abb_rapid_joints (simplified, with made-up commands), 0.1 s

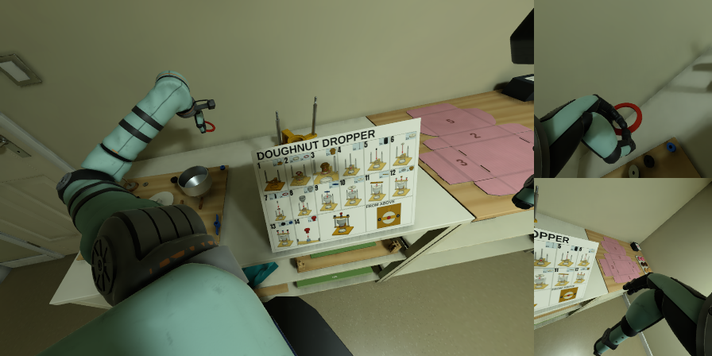R joints 143 48 -86 112 -113 99 -116, 405 10 371, 0 0 -100, 100 0 0, 81, tips 13 -10 103, 18 89 104, 3 90 105. L joints -38 68 65 112 89 -110 91, 262 666 211, 2 3 -100, -39 -92 -3, 0, tips 15 -29 90, 16 -45 92, 5 -37 54. Torso joints 209. Base. Head 52 41. Camera 129 69 530, 34 59 -73, 78 -61 -13
T_ROB_R: MoveAbsJ [142.9,48.2,-86.4,112.0,-112.6,99.3,-116.5], v10, fine, tool0;
T_ROB_R: g_MoveTo 80.6;
T_ROB_R: Set_thumb [12.6,-10.3,103.3];
T_ROB_R: Set_index [17.8,89.0,104.3];
T_ROB_R: Set_middle [3.4,89.6,105.3];
T_ROB_L: MoveAbsJ [-37.6,68.3,65.0,111.9,89.1,-109.9,90.5], v10, fine, tool0;
T_ROB_L: g_MoveTo 0.0;
T_ROB_L: Set_thumb [14.7,-29.2,90.5];
T_ROB_L: Set_index [15.7,-45.0,91.6];
T_ROB_L: Set_middle [5.2,-37.4,54.3];
Set_torso [209.1];
Set_base [0.0,0.0,0.0];
Set_head [52.1,41.4];

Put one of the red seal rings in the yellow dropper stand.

T_ROB_L: MoveAbsJ [-37.0,77.3,62.3,110.8,93.0,-110.8,98.8], v400, fine, tool0;
T_ROB_L: Set_thumb [15.5,-33.1,89.0];
T_ROB_L: Set_index [16.1,-41.0,89.4];
T_ROB_L: Set_middle [5.2,-37.5,54.6];
Set_base [-0.1,0.0,0.0];
